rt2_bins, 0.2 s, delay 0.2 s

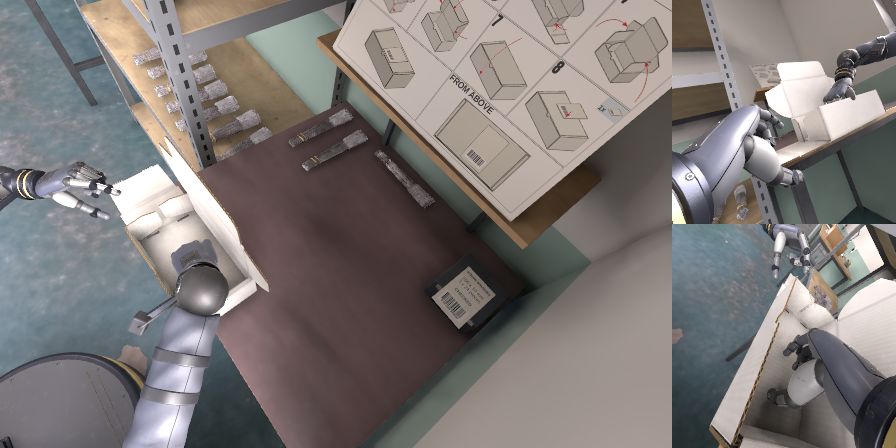R 586 -18 797, 10 0 -99, 4 100 0, 39, tips 15 10 124, 15 85 125, 6 43 74, -10 40 66, -22 39 59. L 509 230 810, 56 -67 -48, -51 17 -84, 51, tips 15 -1 124, 15 -93 125, 6 -43 74, -10 -41 66, -21 -39 60. Base. Camera 582 -327 1528, 37 30 -88, 79 -61 13

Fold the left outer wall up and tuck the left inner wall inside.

0 128 128 128 128 128 128 175 128 139 127 128 114 128 128 128 128 128 128 128 128 128 128 123 138 116 143 103 129 100 128 129 128 128 126 128 128 128 128 128 128 128 128 128 128 128 128 128
